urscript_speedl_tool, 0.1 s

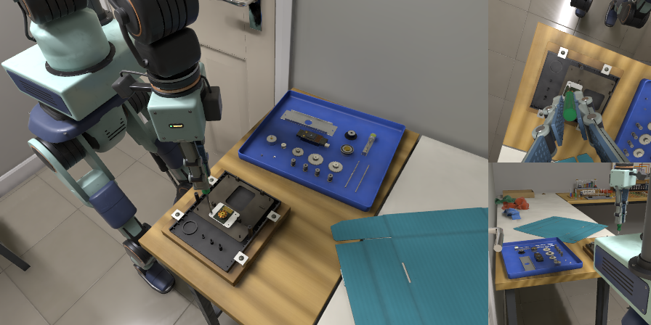R -99 421 344, 0 100 0, 2 0 100, 16. Base. Camera 585, -5 75 65, 100 6 0

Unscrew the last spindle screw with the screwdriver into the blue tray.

speedl(in_tool([0.000, 0.000, 0.000, 0.00, 0.00, 0.00]), a=5)
rq_move(255)
set_base([0.000, 0.000, 0.00])
